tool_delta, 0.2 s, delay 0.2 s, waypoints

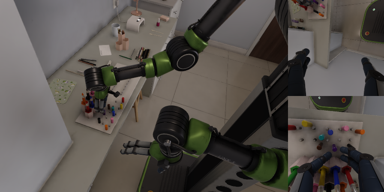R -130 721 545, -3 99 -12, -20 -12 -97, 20, tips 0 -19 145, 12 18 146, -12 18 146. L 60 579 234, -45 88 15, 84 47 -27, 126, tips 0 75 145, 12 -74 147, -12 -74 147. Base. Camera 785, 8 75 66, 99 -11 0

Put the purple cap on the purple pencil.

R500498520500500500499t500500500i500500500m500500500 L500500499499500500500 B499500500
